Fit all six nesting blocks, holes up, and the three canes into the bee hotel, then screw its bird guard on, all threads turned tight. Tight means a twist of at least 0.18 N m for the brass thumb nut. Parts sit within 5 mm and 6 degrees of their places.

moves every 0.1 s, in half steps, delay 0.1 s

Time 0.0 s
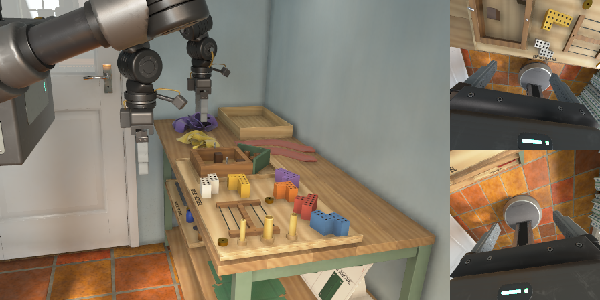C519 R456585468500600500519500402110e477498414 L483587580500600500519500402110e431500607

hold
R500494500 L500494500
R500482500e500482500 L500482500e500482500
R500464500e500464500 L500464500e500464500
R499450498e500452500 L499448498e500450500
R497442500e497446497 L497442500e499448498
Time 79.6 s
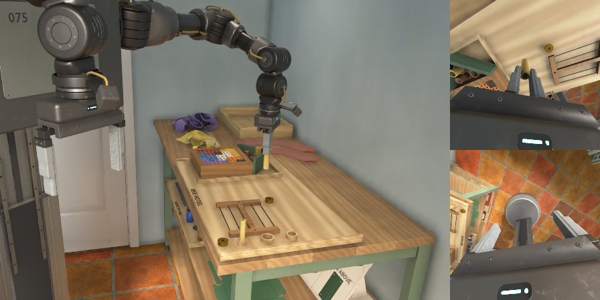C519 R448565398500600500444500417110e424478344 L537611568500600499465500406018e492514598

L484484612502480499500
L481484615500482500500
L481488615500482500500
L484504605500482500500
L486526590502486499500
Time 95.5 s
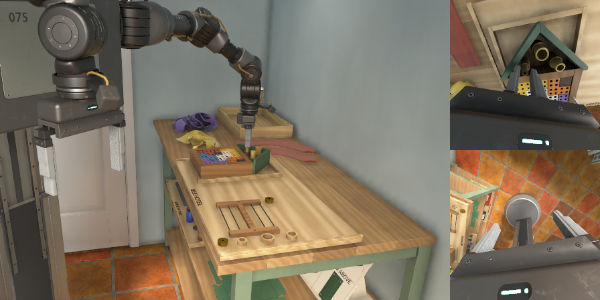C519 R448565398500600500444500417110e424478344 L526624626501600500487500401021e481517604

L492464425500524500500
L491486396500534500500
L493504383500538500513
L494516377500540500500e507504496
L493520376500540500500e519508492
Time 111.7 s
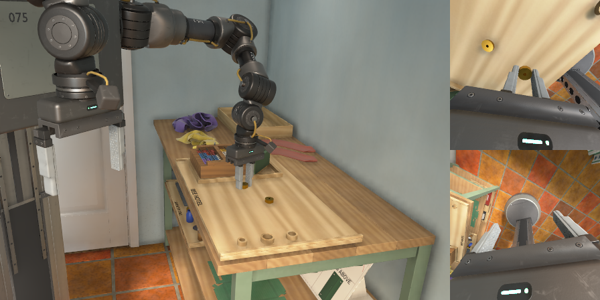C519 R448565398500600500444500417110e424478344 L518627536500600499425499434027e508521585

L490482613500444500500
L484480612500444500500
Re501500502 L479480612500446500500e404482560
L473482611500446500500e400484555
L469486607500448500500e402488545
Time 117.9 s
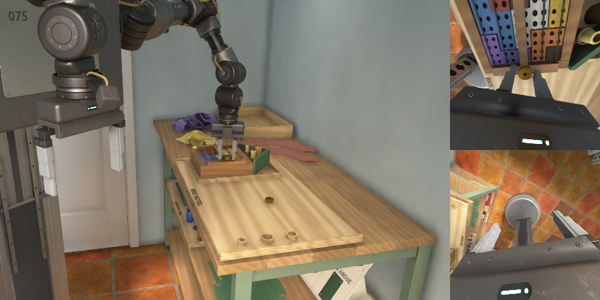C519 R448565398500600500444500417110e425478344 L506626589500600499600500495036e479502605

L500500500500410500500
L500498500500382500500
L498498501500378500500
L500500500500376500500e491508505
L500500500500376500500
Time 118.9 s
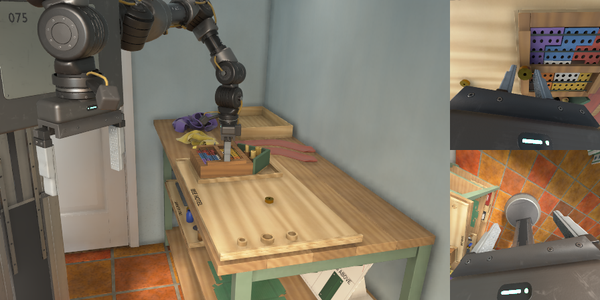C519 R448565398500600500444500417110e424478344 L506626589500600500487500599036e475505607

L500500500498378501500
L500500500498376501500
L498500501500378500500
L500500497500376500500e493510504
L499500498500378500500
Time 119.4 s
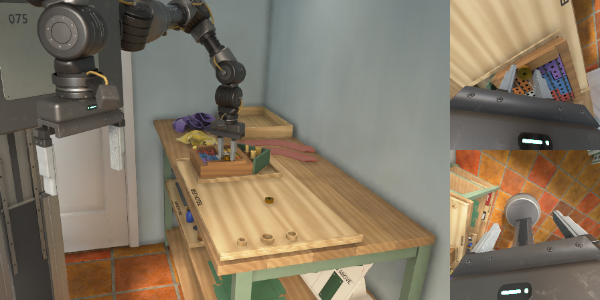C519 R448565398500600500444500417110e424478344 L506626589500600499408501538036e472507608

L500500500498378501500e487510506
L498500501500376503500
L500500500500376503500e487512506
L502500499500378500500
L500500500500378500500
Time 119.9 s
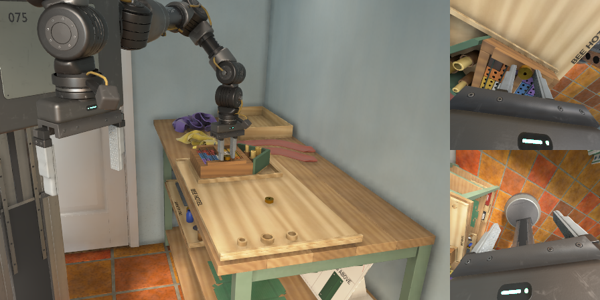C519 R448565398500600500444500417110e424478344 L506626589500600499421499439036e470510609

L499498498500376500500e490512503
L499498498500376500500
L500500500500378500500e487516506
L500500500498378501500
L500500500498384501500e485516504
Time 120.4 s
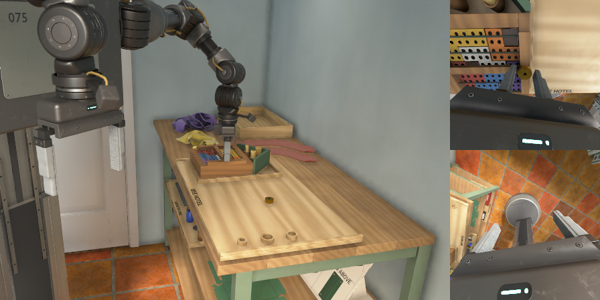C519 R448565398500600500444500417110e424478344 L506626589501600500512500401036e467512610

L499500498500424500500
L500500500500466500500
hold
L500498500500500500486
hold
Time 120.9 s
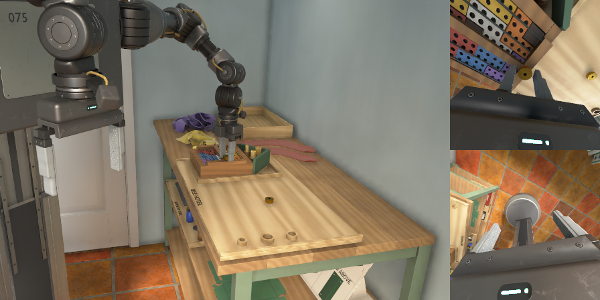C519 R448565398500600500444500417110e424478344 L506626589500600499563499422036e465515610

hold
hold
L500500500500508500491
L500500500500546500500
L500500500500590500500
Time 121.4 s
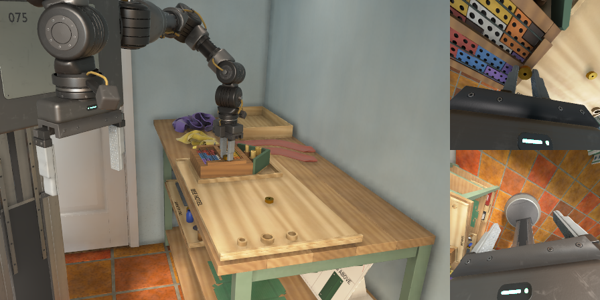C519 R448565398500600500444500417110e424478344 L506626589500600499561499421027e465515610

L500500500500616500500e513486497
L500500500500622500500
L500500500502622499500e510490497
L500500500502624499500
L500500500500624500500
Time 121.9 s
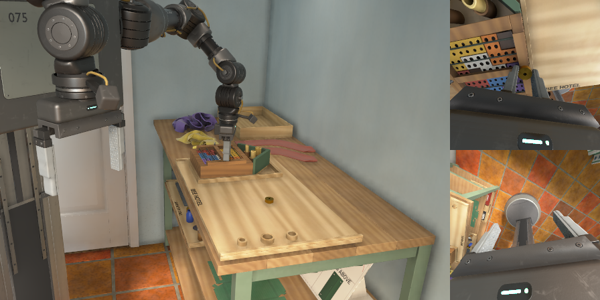C519 R448565398500600500444500417110e424478344 L506626589500600499477499403027e468511609

L500500500500624500500e510490497
L500500500502622499500
L500500500502622499500
L500500500500624500500e512492495
L500500500500624500500
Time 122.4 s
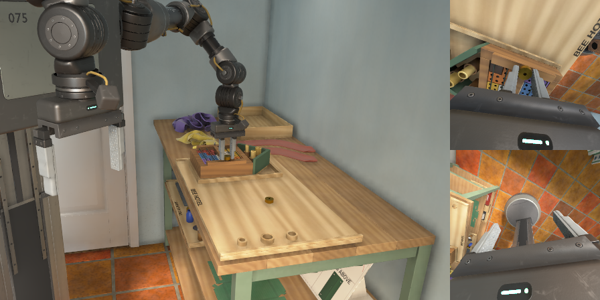C519 R448565398500600500444500417110e424478344 L506626589500600500404500471027e471508608

L500500500499622498500
L500500500499624498500e506488498
L500500500499622498500
L500500500500624497500
L500500500499624498500e507492496
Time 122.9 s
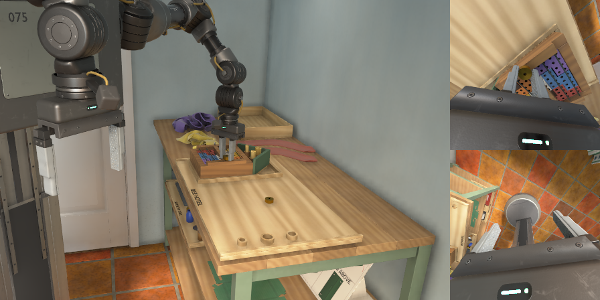C519 R448565398500600500444500417110e425478344 L506626589500600500427500569027e474506607

L500500500499624498500
L500500500500624500500
L500500500500624500500e507494496
L500500500500624500500
L500500500499622498500
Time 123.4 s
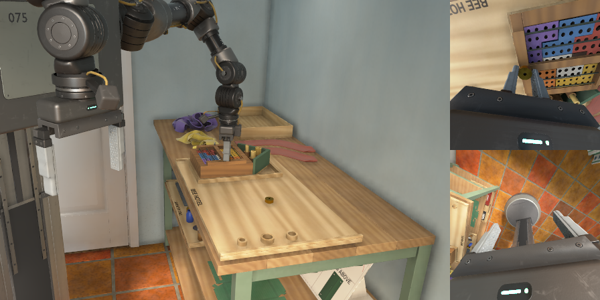C519 R448565398500600500444500417110e424478344 L506626589500600500523500597027e476504606

L500500500499624498500e507492496
L500500500500624500500
L500500500500624500500e507498496
L500500500500616500500
L500500500500576500500
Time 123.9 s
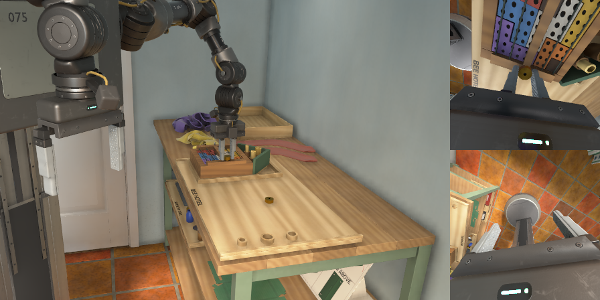C519 R448565398500600500444500417110e424478344 L506626589500600499596500529027e478503605

L500500500500534500500
hold
hold
L500500500500500500510
hold
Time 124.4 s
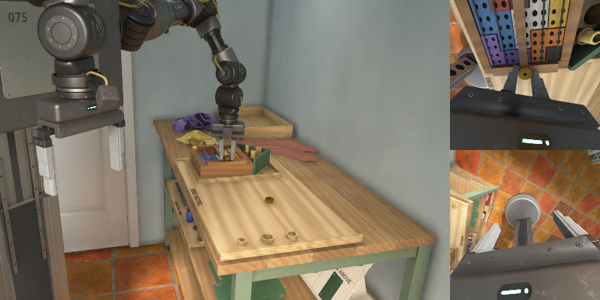C519 R448565398500600500444500417110e424478344 L506626589500600499600500495027e479502605

hold
hold
L499500498500492500500
L499500498500454500500
L500500500500412500500e491506505
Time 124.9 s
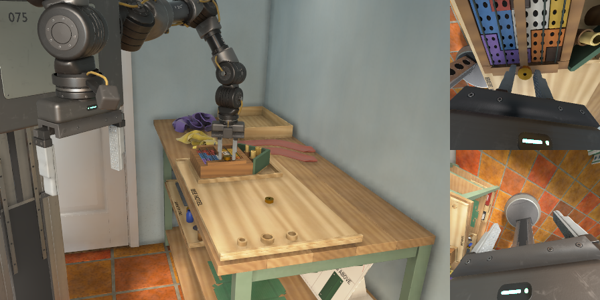C519 R448565398500600500444500417110e424478344 L506626589500600499600500500037e479502605

L498500501500386500500
L498498501500380500500
L498498501500380500500e493506504
L502500499500378500500
L500500500500378500500e487510506
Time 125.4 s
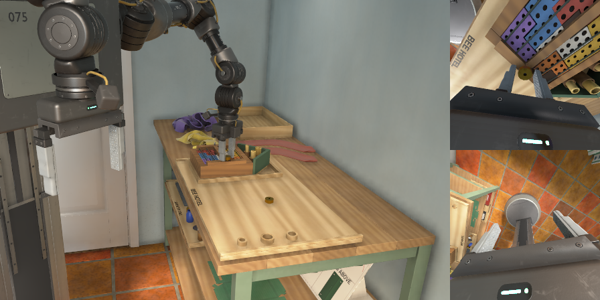C519 R448565398500600500444500417110e425478344 L506626589500600499558500581037e477503606

L500500500501378502500
L500498500500378500500
L500498500500380500500
L498500501500380500500e491506505
L500500500500378500500
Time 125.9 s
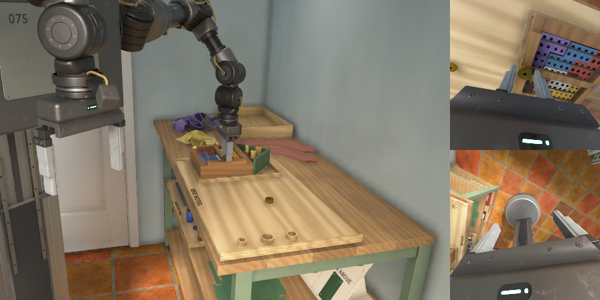C519 R448565398500600500444500417110e424478344 L506626589500600500460501592037e475505607

L502500499500378500500e487514506
L499500498498380501500
L499500498498380501500
L498498501500378500500
L498500501501378502500e493514504
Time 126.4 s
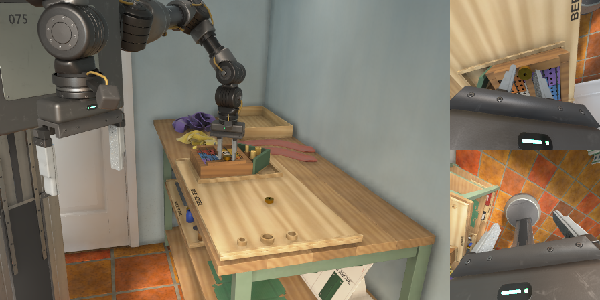C519 R448565398500600500444500417110e424478344 L506626589500600499401500513037e472507608

L500500500501380502500
L502500499500378500500
L500500500500380500500e488512505
L499500498500378500500
L499500498500378500500
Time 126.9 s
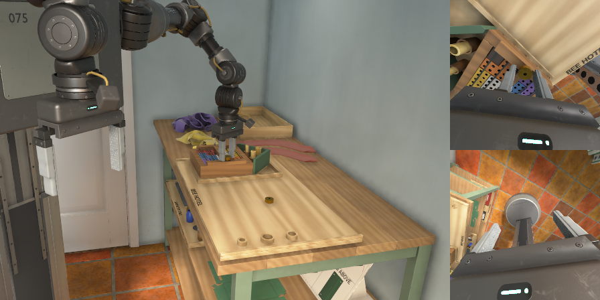C519 R448565398500600500444500417110e424478344 L506626589500600500438500422037e470510609

L498500501500378500500e488512505
L500498500498378501500
L502498499498380501500
L500500500500388500500e487514503
L500500500500424500500
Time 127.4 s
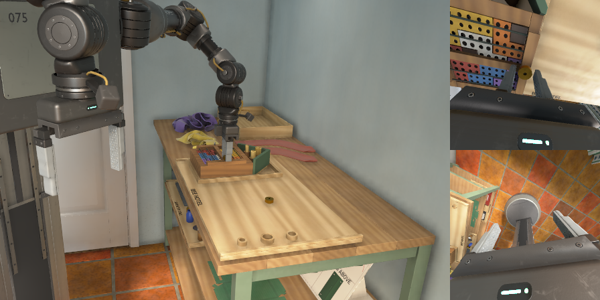C519 R448565398500600500444500417110e424478344 L506626589500600499535500406037e467513610

L499500498500466500500
hold
L500500500500500500485
hold
hold
